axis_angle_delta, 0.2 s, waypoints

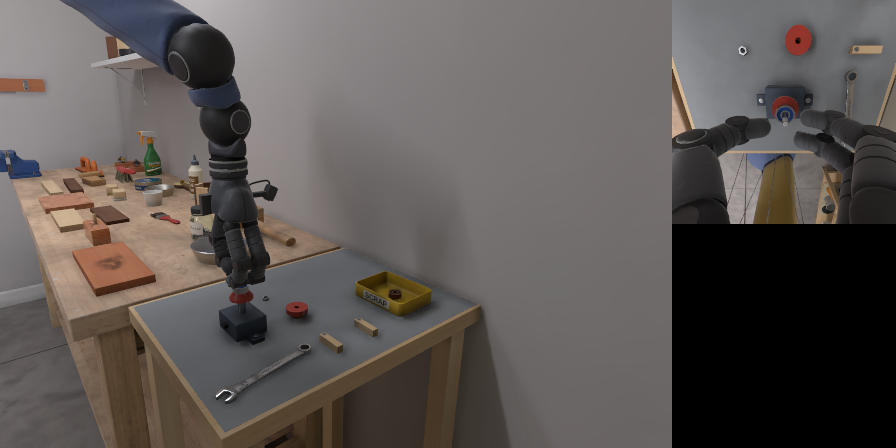R 532 -531 102, 0 0 -100, -61 -79 0, 30, tips 0 -27 159, 15 28 161, -15 23 160. Base. Camera -61 -886 405, 92 27 -29, 29 -96 1

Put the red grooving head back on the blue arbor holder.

position: 0.8 -0.8 1.3; gripper: 3.8; thumb: 0.0 -0.7 0.0; index: 0.0 0.4 -0.1; middle: 0.0 0.9 0.0
base: 0.0 0.0 0.0
